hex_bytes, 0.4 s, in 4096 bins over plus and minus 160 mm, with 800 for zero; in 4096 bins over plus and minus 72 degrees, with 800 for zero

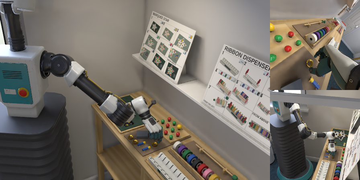R 127 1111 1412, 0 100 -1, 74 -1 -67, 25, tips 15 19 124, 15 75 125, 6 44 74, -10 40 66, -22 40 59. Base. Camera 1160, 1 49 87, 100 -1 0

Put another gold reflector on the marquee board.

8107EF7FF800800800BDE800800800800800800800800800800800800800800800800800800
